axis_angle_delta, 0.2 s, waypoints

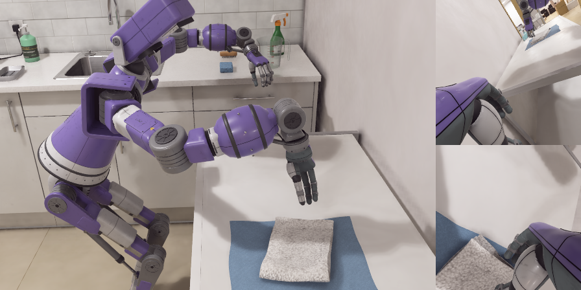R 582 -479 91, 12 -59 -80, 29 79 -54, 44, tips 15 17 124, 21 77 126, 4 77 126, -12 78 121. L 560 361 113, 12 -23 -97, -46 85 -26, 45, tips 15 -17 125, 21 -77 126, 4 -77 125, -12 -77 121. Camera 376 -1399 712, 0 89 -45, 100 -2 -3

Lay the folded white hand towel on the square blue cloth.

right position: 0.0 0.0 0.0; rotation: 0.92 -0.40 0.00 0.5; gripper: 4.7; thumb: 0.0 -0.2 0.0; index: 0.0 0.2 0.0; middle: 0.0 0.2 0.0; ring: 0.0 0.0 0.0
left position: 0.0 0.0 0.0; gripper: 4.6; thumb: 0.0 0.0 0.0; index: 0.0 0.1 0.0; middle: 0.0 0.0 0.0; ring: 0.0 0.0 0.0
